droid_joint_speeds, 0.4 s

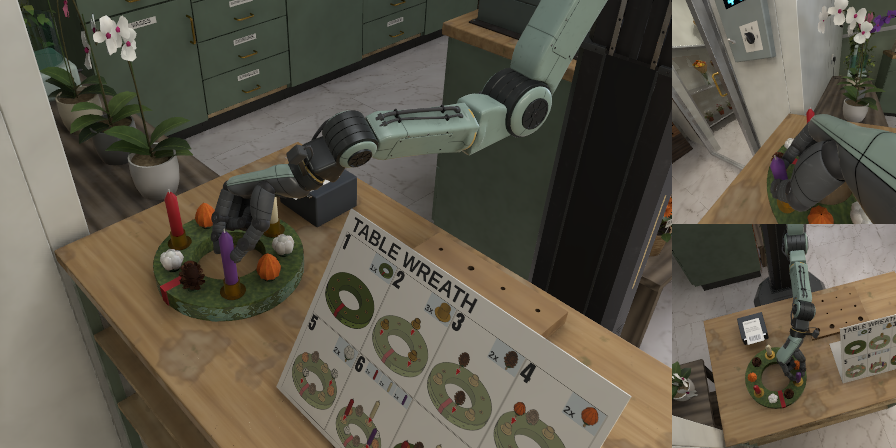R joints 11 23 79 -24 -55 89, 795 -184 128, 66 16 -73, 19 -98 -4, 7, tips 19 37 148, 21 72 150, 8 54 76, -14 52 67. Torso joints 781. Camera 1199 553 810, -51 -60 -61, -75 66 -1

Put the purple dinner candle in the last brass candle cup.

[0.00, -0.01, -0.07, -0.03, 0.07, 0.04, 1.00, 0.000, 0.000, 0.000, 0.000, 0.000, 0.000, 0.000, 0.000, 0.000, 0.000, 0.000, 0.000, 0.000]
